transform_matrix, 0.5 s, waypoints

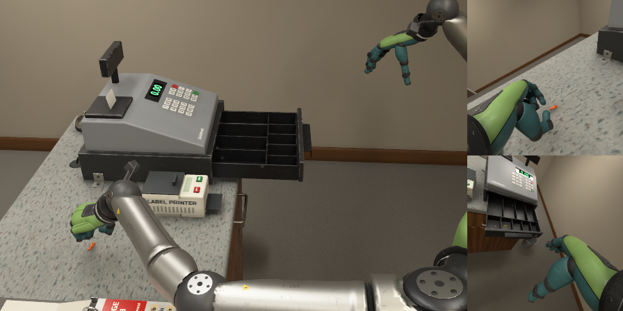R 596 -336 307, 0 0 -100, 99 16 0, 96, tips 15 -12 123, 21 106 124, 4 106 125, -13 107 122, -28 104 102. L 766 477 64, 25 -14 -96, -73 -68 -9, 5, tips 18 -33 106, 18 -61 108, 6 -44 74, -10 -40 66, -22 -39 59. Camera -163 743 874, 67 -49 -55, -60 -80 -2
right matrix: -0.158 0.987 0.000 0.596 0.987 0.158 0.000 -0.336 0.000 0.000 -1.000 0.307; gripper: 0.096; thumb: 0.015 -0.012 0.123; index: 0.021 0.106 0.124; middle: 0.004 0.106 0.125; ring: -0.013 0.107 0.122; little: -0.028 0.104 0.102
left matrix: 0.640 -0.728 0.245 0.766 -0.720 -0.680 -0.142 0.477 0.270 -0.086 -0.959 0.064; gripper: 0.005; thumb: 0.018 -0.033 0.106; index: 0.018 -0.061 0.108; middle: 0.006 -0.044 0.074; ring: -0.010 -0.040 0.066; little: -0.022 -0.039 0.059

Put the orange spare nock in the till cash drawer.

left matrix: 0.646 -0.719 0.255 0.786 -0.710 -0.689 -0.142 0.505 0.278 -0.090 -0.956 0.021; gripper: 0.006; thumb: 0.018 -0.032 0.106; little: -0.021 -0.039 0.059
